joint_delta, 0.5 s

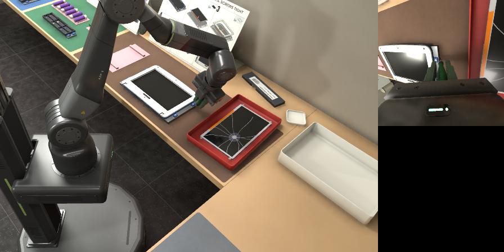R joints -19 35 83 22 71 -31, 492 170 50, -23 30 -93, 61 -70 -38, 23. Torso joints 348. Base. Camera 370 -765 900, 7 69 -72, 100 -4 5

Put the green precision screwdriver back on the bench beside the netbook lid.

R511482475493544507500 B500500500
